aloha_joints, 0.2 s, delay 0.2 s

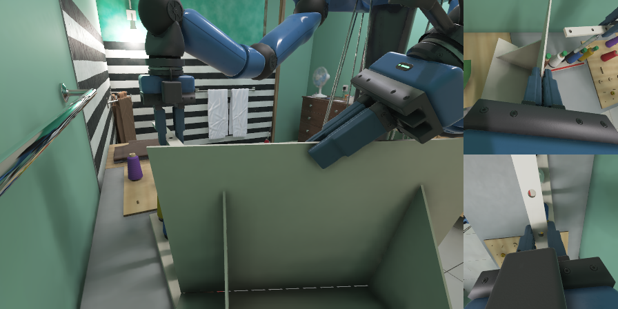R joints -4 57 53 -1 -109 -66, 714 -174 302, 0 -1 -100, 94 -35 1, 24. L joints 5 39 85 40 -95 147, 710 132 354, 41 -60 -69, -70 -69 18, 7. Torso joints 760. Base. Camera 967 227 443, -69 -63 -36, -68 73 2
[0.095, 0.673, 1.479, 0.694, -1.653, 2.571, 0.07, -0.070, 0.987, 0.924, -0.009, -1.907, -1.151, 0.25, 0.760, 0.000, 0.000, 0.000]

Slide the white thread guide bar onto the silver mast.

[0.095, 0.672, 1.484, 0.693, -1.656, 2.573, 0.00, -0.067, 0.964, 0.936, -0.009, -1.898, -1.153, 0.00, 0.760, 0.000, 0.000, 0.000]
